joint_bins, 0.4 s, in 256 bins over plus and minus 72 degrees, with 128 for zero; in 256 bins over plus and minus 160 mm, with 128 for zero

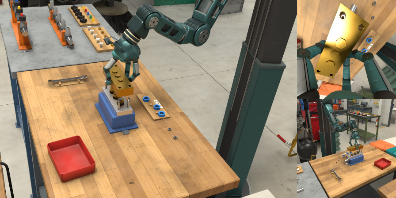R joints -33 24 96 -12 -85 -167, 493 234 163, -3 -6 -100, -96 -28 4, 34, tips 0 -63 152, 5 3 147, -6 3 147. Torso joints 837. Base. Camera 582 1321 807, -14 -82 -55, -99 10 9

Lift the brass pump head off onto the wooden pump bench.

121 130 131 124 123 132 52 128 128 128 128 128 128 128 128 128 128 128 128 128
